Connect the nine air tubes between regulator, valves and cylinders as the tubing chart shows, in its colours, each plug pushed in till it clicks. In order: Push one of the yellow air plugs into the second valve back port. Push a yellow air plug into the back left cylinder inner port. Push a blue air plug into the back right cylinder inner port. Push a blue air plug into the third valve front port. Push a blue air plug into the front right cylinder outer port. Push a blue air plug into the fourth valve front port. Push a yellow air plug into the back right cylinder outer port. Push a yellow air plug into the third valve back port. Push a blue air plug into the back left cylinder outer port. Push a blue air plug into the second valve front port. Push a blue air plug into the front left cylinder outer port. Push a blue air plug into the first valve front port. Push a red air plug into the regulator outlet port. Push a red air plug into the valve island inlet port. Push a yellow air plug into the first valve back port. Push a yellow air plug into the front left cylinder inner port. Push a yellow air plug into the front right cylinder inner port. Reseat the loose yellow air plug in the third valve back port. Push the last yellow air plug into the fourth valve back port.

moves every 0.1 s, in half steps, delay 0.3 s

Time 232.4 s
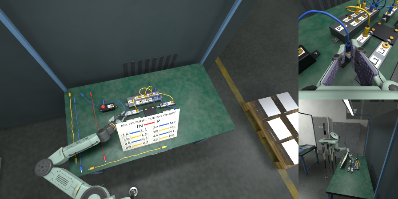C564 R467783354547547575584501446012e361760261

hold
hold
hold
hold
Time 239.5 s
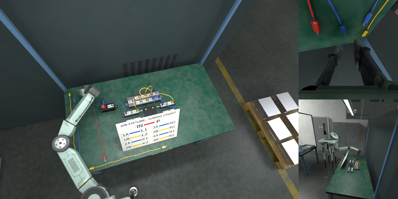C564 R381780399441572536423463448027e386739291

R494518498512472508500
R495520496510470506500
R495512496506478505500
R498504499503488503500
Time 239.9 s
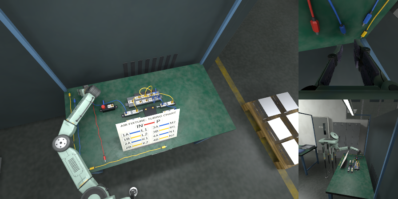C564 R380781398437569534428463442027e388740293

R498502499502496501500
hold
hold
R502526501499506502500e494502495
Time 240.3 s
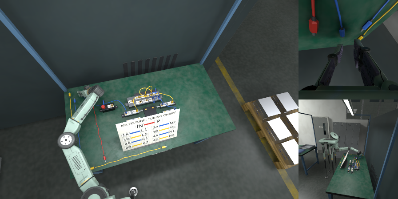C564 R380783398431566528437464431027e391742296

R503548500497510503500
R501550498
R500536500
R500524500
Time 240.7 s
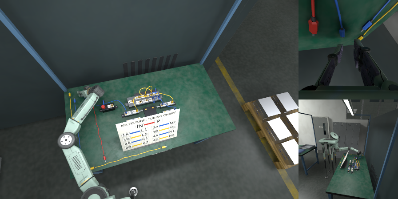C564 R380787398431566529436463433027e390743295

R500518500
hold
hold
R498510499498502499473
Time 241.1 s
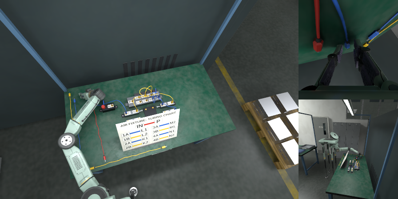C564 R380793398431565531435462434027e390746295

R498510499
hold
hold
R498506499497498500500
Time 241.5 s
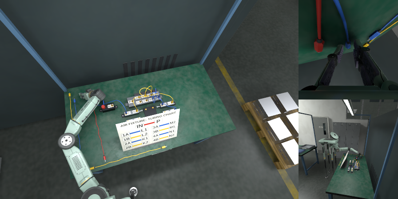C564 R380793398431565532434463434025e389746295

R500506500
hold
hold
hold
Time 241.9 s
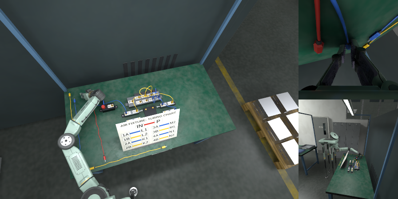C564 R380794398431565531435462434012e390746295

hold
R498494499
R498482499
R500460500
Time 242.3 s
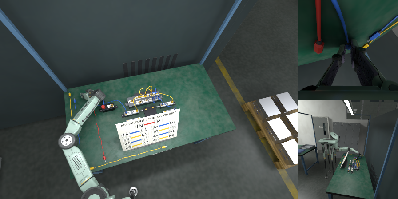C564 R380794398431565531435462434012e390746295

R498448499500498497500
R489452482496490489500e497470495
R481464464493482478500
R486468456492478469500
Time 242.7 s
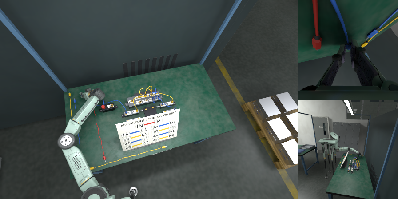C564 R380789398431566531435462434012e390744295

R501466456494478468500
R520464459494478468500
R533464465492478469500
R542466473492478467500
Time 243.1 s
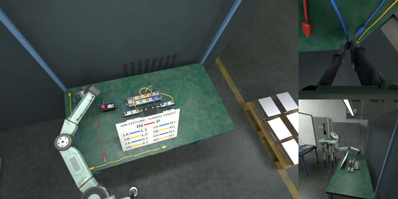C564 R377781391440577520438470428012e387739292

R551468478494480468500
R555468479495480466500e518478507
R558470482495480466500e519466506
R560470486496482465500e516462500
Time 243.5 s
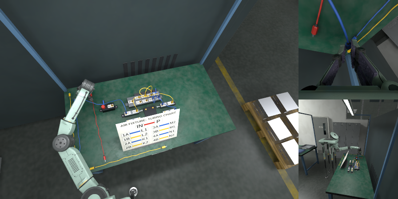C564 R383774385454589509443479421012e388737293

R566472488497482463500e513472501
R570474489499484465500
R576474489499484465500e506492502
R580476490499484465500e503490500
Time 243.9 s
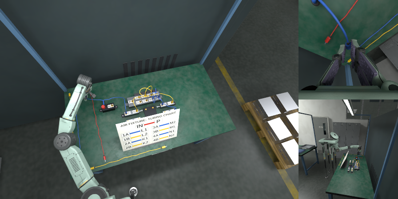C564 R396767380479598501451491413012e392730294

R584474491499486465500e503496500
R593476494499486462500e502508504
R599476496499486462500e502516504
R605478498500486463500e502520507
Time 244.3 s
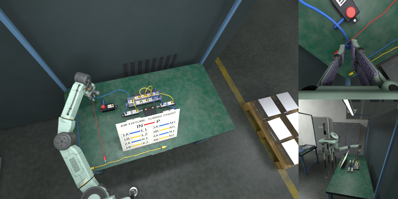C564 R412762378504600499461501408012e393728294

R610478498500488463500e503524508
R611482501499490465500e508524512
R612484502498490469500e515524516
R615488505498490472500e520526517
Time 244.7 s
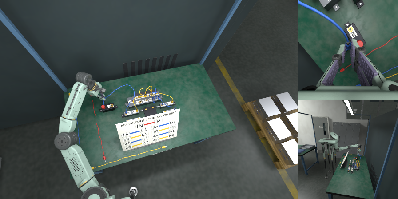C564 R431757377527596501470509405012e394731295

R614490506497492473500e527522521
R611492509497492476500e533520523
R613496511496492478500
R614502512494494482500
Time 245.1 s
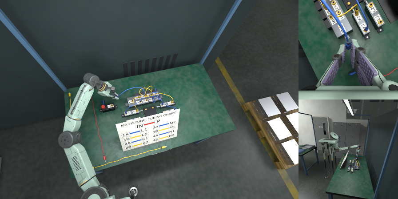C564 R457753378550587502481513403012e398737299

R610510514493494483500
R609518518492494485500
R604530521492494485500
R590550525492494488500
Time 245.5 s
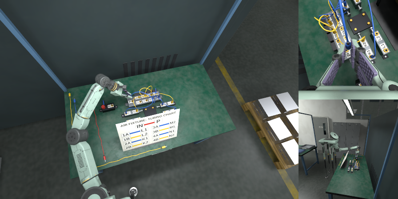C564 R480753380561579501487511401012e409741305

R571566528492494491500
R543568524492496493500
R517558517493498496500
R499532510
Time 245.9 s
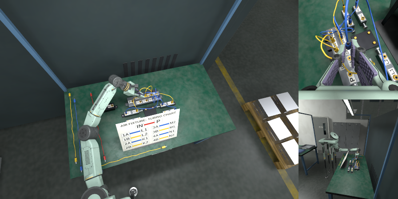C564 R501761384569573498492506400012e422747310

R497514503
hold
hold
hold
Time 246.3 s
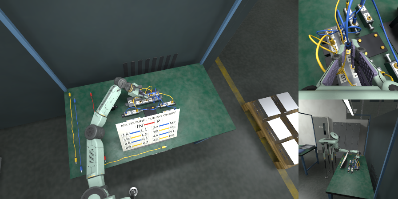C564 R505770387571571496493502400012e425751310

hold
R502520501e493504496
R503540503
R503542503
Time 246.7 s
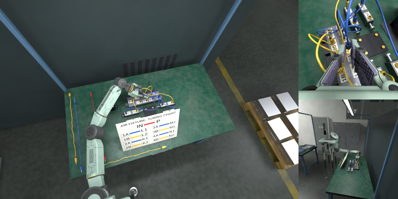C564 R505770387570571496493502400012e425751310

R503530500500500497500
R501520498
R500518500
R500516500
